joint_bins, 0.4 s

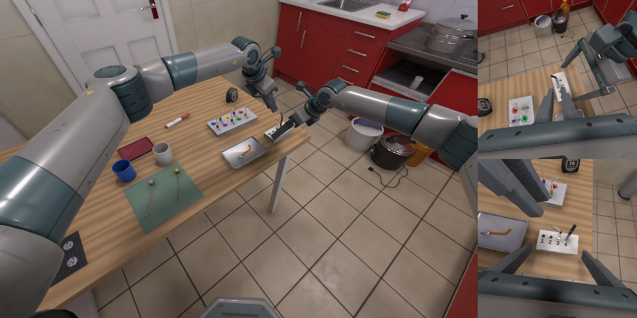R joints 78 35 -89 79 -100 53 2, 794 -166 53, 37 34 -87, 67 -74 0, 128. L joints 87 8 -87 61 -92 60 -4, 804 -95 154, 28 -42 -86, -84 -55 -1, 18. Torso joints 687. Camera 136 2 610, 66 3 -75, 4 -100 0

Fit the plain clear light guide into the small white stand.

145 142 135 151 136 148 135 255 130 130 129 132 129 130 130 36 128
